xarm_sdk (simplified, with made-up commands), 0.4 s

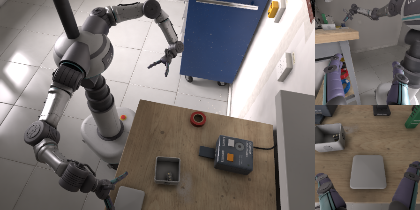R 348 -538 962, 76 0 -65, 6 -100 6, 83, tips 0 -71 80, 8 70 83, -8 71 82. L 318 72 866, -35 -93 -7, -93 35 -12, 83, tips 0 50 96, 8 -49 97, -8 -49 97. Camera 483 -676 1732, -12 54 -84, 97 22 0
right.set_servo_cartesian([348.4, -538.3, 961.8, 174.3, -48.9, 7.6])
right.set_gripper_position(850)
right.move_thumb(0.0, -71.3, 80.4)
right.move_index(7.6, 70.0, 83.0)
right.move_middle(-7.6, 70.8, 82.1)
left.set_servo_cartesian([318.2, 72.0, 866.0, -122.0, -81.9, -168.7])
left.set_gripper_position(850)
left.move_thumb(0.0, 50.0, 96.0)
left.move_index(7.6, -49.4, 96.7)
left.move_middle(-7.6, -49.4, 96.7)

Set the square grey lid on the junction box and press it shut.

right.set_servo_cartesian([356.1, -538.8, 936.3, 174.4, -48.8, 7.1])
right.move_thumb(0.0, -62.3, 88.5)
right.move_index(7.6, 60.8, 89.5)
right.move_middle(-7.6, 61.7, 89.3)
left.set_servo_cartesian([318.2, 72.0, 866.1, -121.9, -81.9, -168.7])
